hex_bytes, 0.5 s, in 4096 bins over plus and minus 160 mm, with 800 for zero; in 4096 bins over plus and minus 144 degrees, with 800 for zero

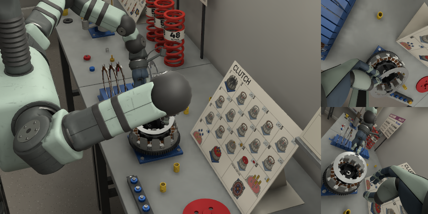R 19 861 1190, -8 98 17, 35 -13 93, 30, tips 13 18 104, 20 60 105, 5 61 105, -8 34 56. L -46 912 1352, 24 31 -92, 9 -95 -29, 0, tips 13 -35 104, 20 -43 105, 6 -44 105, -9 -36 47. Base. Camera 1054, -1 57 82, 100 1 0

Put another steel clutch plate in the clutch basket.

800800800800800800A228008008008008008008008008008008008008176BF87780680D7F4FF8800800800800800800800800800800800800800800800
